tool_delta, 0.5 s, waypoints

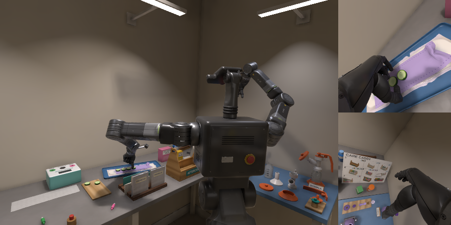R 513 35 1354, 0 100 0, -13 0 99, 96, tips 15 -12 123, 21 106 124, 4 106 125, -13 107 122, -28 104 102. L -256 566 1265, 1 100 -1, 41 -1 -91, 27, tips 16 -18 107, 16 -76 108, 6 -43 74, -10 -40 66, -21 -39 59. Base. Camera 597, 0 13 99, 100 -3 0

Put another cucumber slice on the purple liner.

R501499499t500500500 L327601472495501490501t500500500i500500500m500500500r500500500l500500500 B500500500
